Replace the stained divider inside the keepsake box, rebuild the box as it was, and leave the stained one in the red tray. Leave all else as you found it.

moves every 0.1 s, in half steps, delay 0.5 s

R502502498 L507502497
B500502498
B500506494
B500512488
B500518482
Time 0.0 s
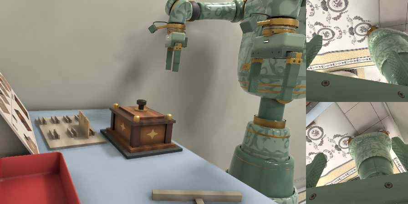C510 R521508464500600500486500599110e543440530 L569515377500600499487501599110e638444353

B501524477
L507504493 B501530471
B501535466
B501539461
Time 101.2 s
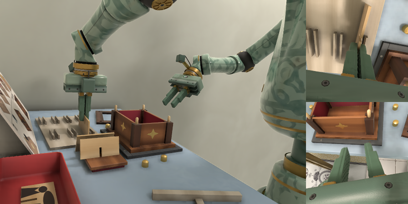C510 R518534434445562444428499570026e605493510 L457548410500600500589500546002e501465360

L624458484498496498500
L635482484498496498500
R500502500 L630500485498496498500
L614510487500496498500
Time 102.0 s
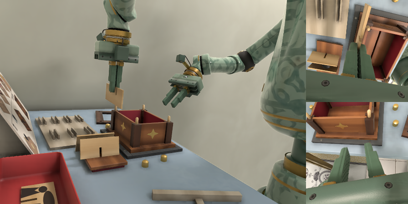C510 R518534434445562444428500570026e605493510 L484525407499600500587501549002e500449338

hold
hold
L502504498502500502500
L502508498506502503500
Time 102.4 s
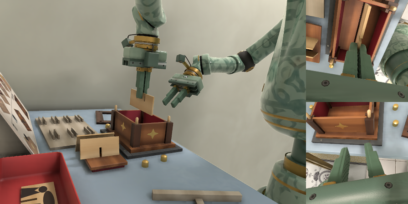C510 R518534434445562444428499570026e605493510 L498529405499600500586500551002e500450337

L502518498506502503500
L500530500
L500544500
L500554500
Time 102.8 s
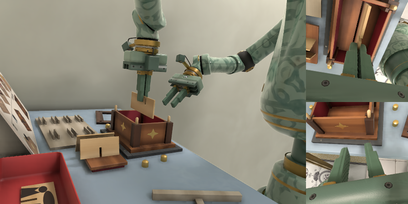C510 R518534434445562444428499570026e605493510 L498529405500600501586500551002e500451337

L500554500
L500548500
L500536500
L500524500
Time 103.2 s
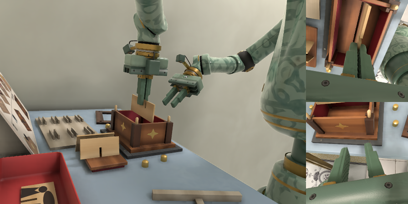C510 R518534434445562444428499570026e605493510 L498534405498600503587500550002e501454336

L498512498
L497508495
L501508496
L506508499
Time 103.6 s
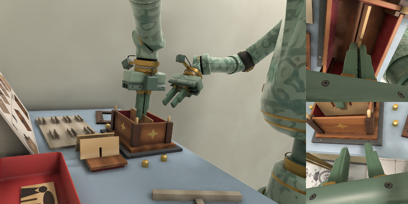C510 R518534434445562444428499570026e605493510 L498543405499600503587500550002e501459338

L506506501498500500500
L502508502496500497500
L500512502496500497500
L500514502
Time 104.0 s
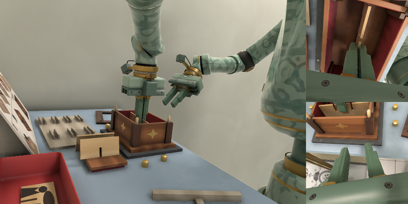C510 R518534434445562444428499570026e605493510 L498546405499600503587500550002e502460338

L500510500498500500500
hold
hold
L500510498500500500512
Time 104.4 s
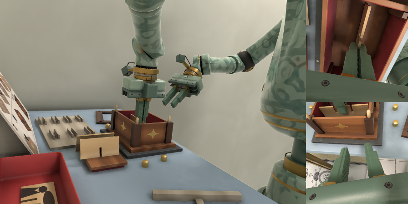C510 R518534434445562444428499570026e605493510 L498547405499600502587500550002e502461339

hold
hold
hold
hold
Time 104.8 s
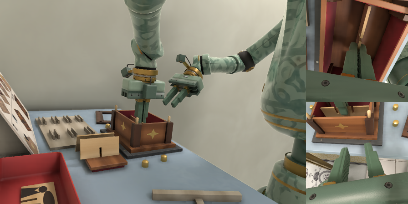C510 R518534434445562444428499570026e605493509 L498548405499600501587500550002e501461340

hold
L500488500
L500470500
L498442498500504500500
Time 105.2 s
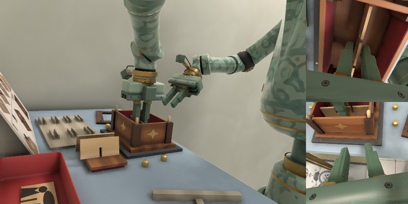C510 R518534434445562444428500570026e605493510 L498549405499600501587500550014e502462340

L495426491500510500503
L480440474500532500500
L467468458498556500500
L458494448498570500500
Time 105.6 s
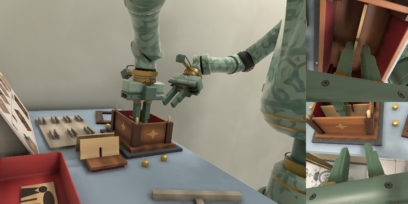C510 R518534434445562444428500570026e605493510 L498547405499600501587500550014e501460340

L458508448498572500500
L458516446498572500500
L458516448500572500500e512500467
L458516448500570500500
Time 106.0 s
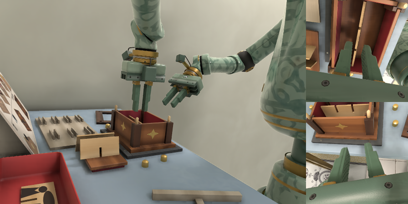C510 R518534434445562444428499570026e605493510 L496535403499600501591501541017e501454335

L458514448500570502500
L458514448500572502500
L458514448500572502500
L461512453500564500500
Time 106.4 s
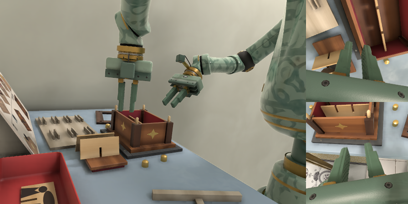C510 R518534434445562444428500570026e605493510 L487535392500600500600500491017e504455327

L468512460498556500500
L476508472500540502500
L485506481500526502500
L493504491
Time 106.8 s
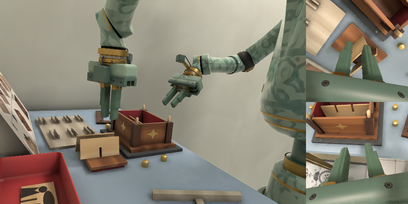C510 R518534434445562444428499570026e605493510 L477538380500600501579500439017e507456319

L498502498500504500500
hold
hold
L502512498
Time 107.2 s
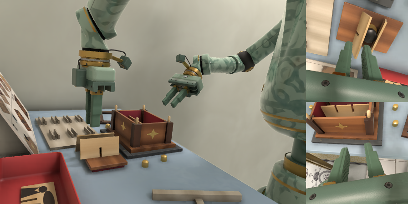C510 R518534434445562444428499570026e605493510 L471540373500600501553500415017e508457317

L503522496
L502532498
L500538502
L496532510
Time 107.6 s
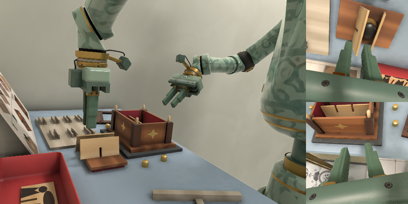C510 R518534434445562444428499570026e605493510 L471540372500600500550500413017e508457317

L494520511
L496510510
hold
hold
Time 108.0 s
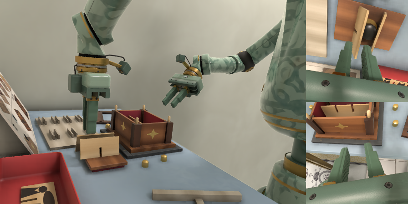C510 R518534434445562444428499570026e605493510 L471544371500600500550500413017e508458318

L500500498500500502483
hold
L500502500500500500500
hold
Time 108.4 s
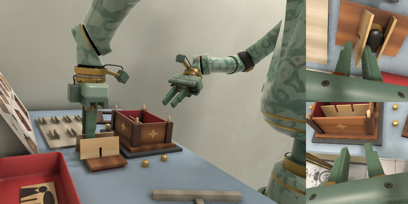C510 R518534434445562444428499570026e605493510 L470549373500600500550500413017e507461321

hold
hold
L502486500
L502468500
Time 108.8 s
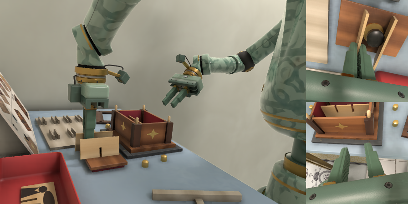C510 R518534434445562444428499570026e605493510 L470548373499600500550501413003e507461321

L502436500e501464484
L507416507
L528422541
L550448577
L564478602
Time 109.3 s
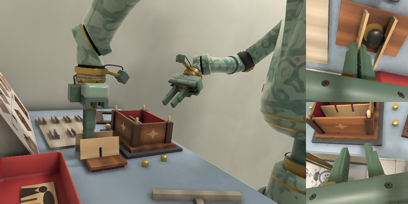C510 R518534434445562444428500570026e605493510 L470546373500600500550501413003e508459320

L567500609
L566512604
L558512591e479504574
L544510566
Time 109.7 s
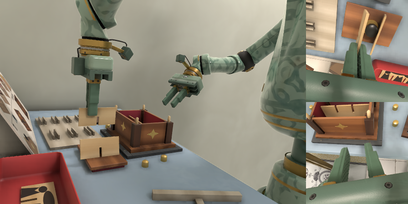C510 R518534434445562444428499570026e605493509 L474531379499600501550501413003e506453320

L528506541
L513504518
hold
L500502500500502500500
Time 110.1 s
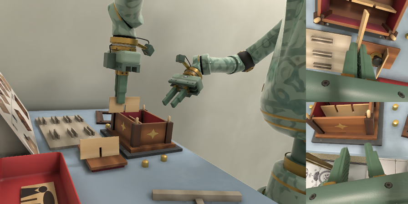C510 R518534434445562444428500570026e605493510 L487531400500600500550500413003e501455335

hold
hold
L502500498500492500500
L503500496500480500500
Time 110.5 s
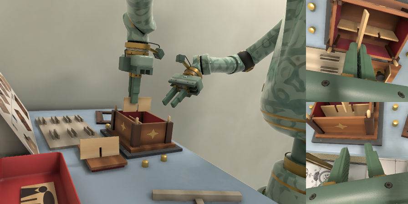C510 R518534434445562444428499570026e605493509 L492532408500600500550500413003e500455340

L505502493500462500500
L506502489500448500500
L508502487500436500500
L508502487500428500500
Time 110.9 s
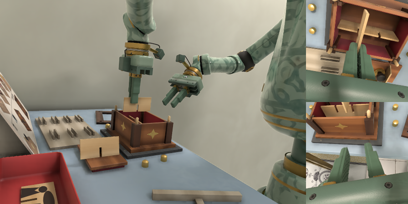C510 R518534434445562444428499570026e605493510 L491532408500600500550500413003e500455340

L509502485500424500500
L509500485500424500500
L509500485502424498500
L508502487502424500500
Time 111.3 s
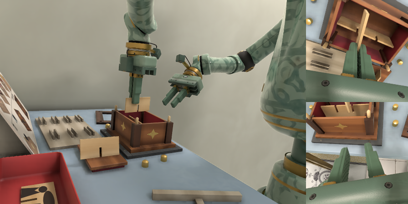C510 R518534434445562444428499570026e605493510 L492532407500600500573500432003e501454338

L508502487500424500500
L510502488500426500500e499484492
L508506487500434498500
L506512489500446498500
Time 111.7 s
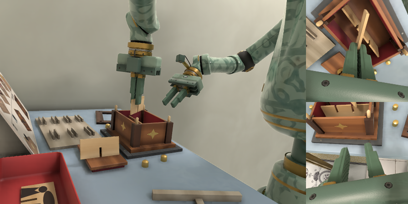C510 R518534434445562444428499570026e605493510 L494532404500600500598500479003e501453335

L503530494500468500500
L504546499
L508538503
L507518505
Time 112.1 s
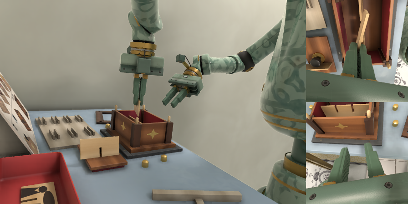C510 R518534434445562444428500570026e605493510 L496532401499600500595501532003e501451334

L507504505
L508502503
L506502501
L506502501
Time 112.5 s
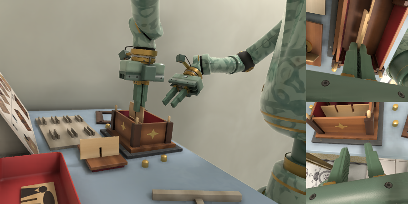C510 R518534434445562444428499570026e605493510 L497537400500600500587500550003e501453334

hold
L504498503
L502488500
L500476500
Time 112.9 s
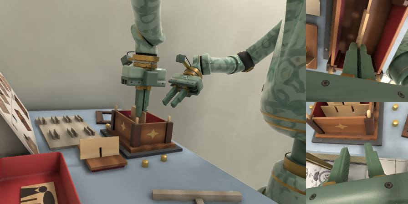C510 R518534434445562444428499570026e605493510 L498539401499600500587500549003e501454335

L498468500500506500500
L496466501500516500500
L493478505500536500500
L493492507498554500500
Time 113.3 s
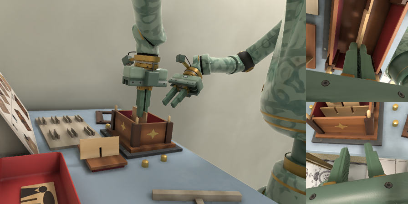C510 R518534434445562444428499570026e605493510 L499539401500600500587500549003e501454335

L492500511500564500500
L492502511500568500500
L490502510500570500500
L490500510500572502500
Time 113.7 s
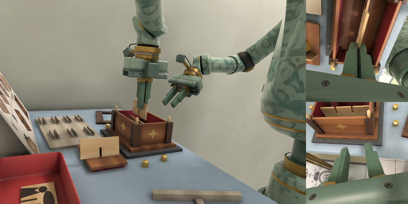C510 R518534434445562444428499570026e605493510 L498533401499600500589500545003e501451334

L490500510500570502500
L490502510500570502500
L490502510500572500500
L490502510500570500500
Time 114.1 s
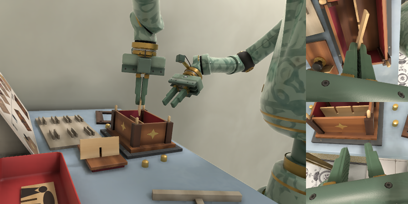C510 R518534434445562444428499570026e605493510 L496532404500600500600500497003e501452336

L492500511500564500500e498498510
L494502509500554502500
L495500507500540502500
L497502504500526500500
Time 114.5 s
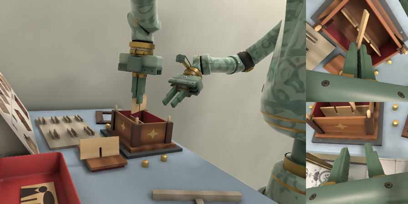C510 R518534434445562444428499570026e605493510 L494531406500600500589500455003e501454337

hold
L500502500500504500500
hold
hold
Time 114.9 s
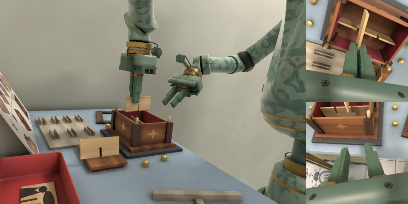C510 R518534434445562444428499570026e605493510 L492531408500600500560501420003e500454339

L502512500
L502522500
L500534498
L500540498
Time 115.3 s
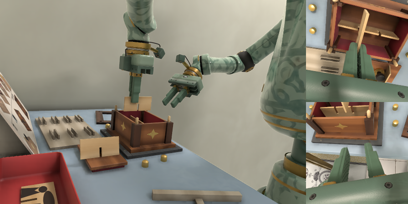C510 R518534434445562444428500570026e605493510 L492531408500600500549500413003e500455340

L500542500
L500540500
L500540500
L500542500
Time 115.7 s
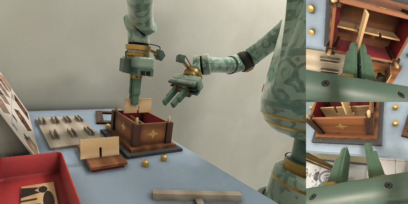C510 R518534434445562444428499570026e605493510 L492534408500600500549500413003e501457340

L500540500
L500534498
L500522500
hold
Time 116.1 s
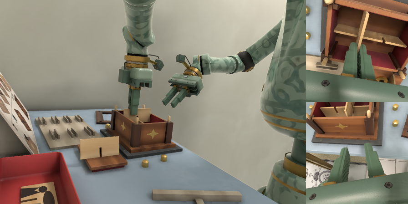C510 R518534434445562444428499570026e605493510 L492541408500600500549500413003e501460341

hold
hold
L500510498500500500511
hold
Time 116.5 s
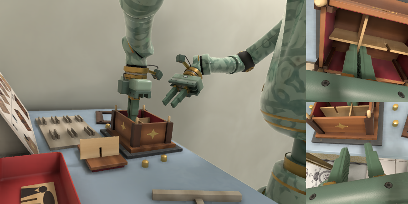C510 R518534434445562444428499570026e605493510 L492548408500600500549500413003e502464343

hold
hold
L502500500
hold
hold
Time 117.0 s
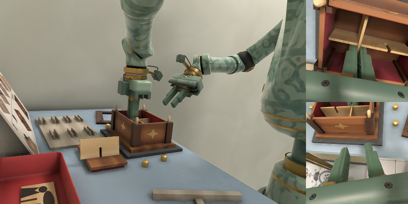C510 R518534434445562444428499570026e605493510 L492548408500600500549500413012e502464343

L500490500
L500474500
L499448496
L496432485500500500503
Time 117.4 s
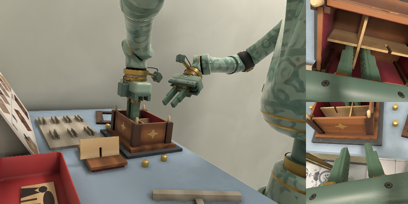C510 R518534434445562444428499570026e605493510 L492549408500600500549500413014e502465343

L483436455
L469456420
L461482396
L458502387
L459510385
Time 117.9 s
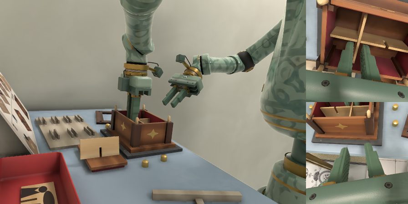C510 R518534434445562444428500570026e605493510 L491541408500600501549501413014e501459340

L458512389498502500500e532486432
L464516403
L469524420
L482528450
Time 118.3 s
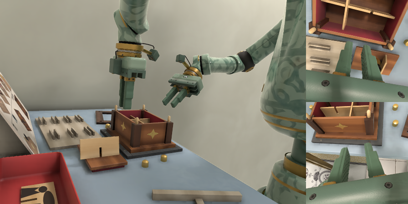C510 R518534434445562444428499570026e605493510 L485533391500600501549501413017e505455323

L493528481
L499518496
hold
L500502500
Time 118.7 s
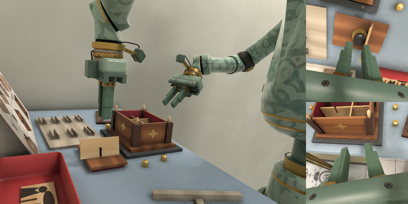C510 R518534434445562444428499570026e605493510 L478535372500600500548500413017e510454313

hold
L500504500
L500510502
L500520502
